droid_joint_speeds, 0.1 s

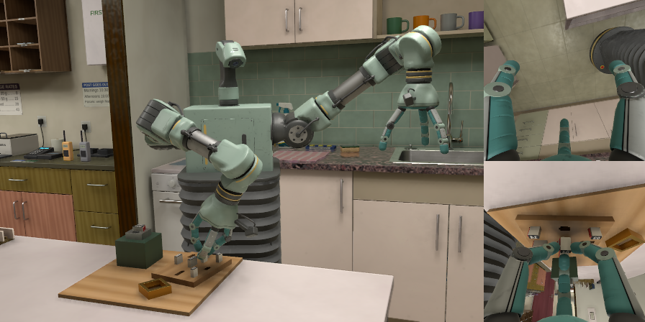R joints 103 -8 -123 61 -102 118 -105, 509 -28 67, -20 -42 -88, 59 -77 23, 15, tips 0 -17 146, 15 11 146, -10 5 143. L joints -11 128 12 90 -87 107 -117, 396 494 290, 0 0 -100, 0 -100 0, 142, tips 0 82 147, 71 -41 147, -71 -41 147. Torso joints 335. Camera 1620 144 463, -98 -7 -16, -6 100 -3

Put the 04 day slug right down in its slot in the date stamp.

[0.17, 0.25, 0.06, 0.25, 0.08, 0.10, 0.24, 1.00, 0.000, 0.000, 0.000, 0.000, 0.000, 0.000, 0.000, 0.000, 0.000, 0.00, 0.00, 0.00, 0.00, 0.00, 0.00, 0.00, 0.00, 0.000, 0.000, 0.000, 0.000, 0.000, 0.000, 0.000, 0.000, 0.000, 0.000]
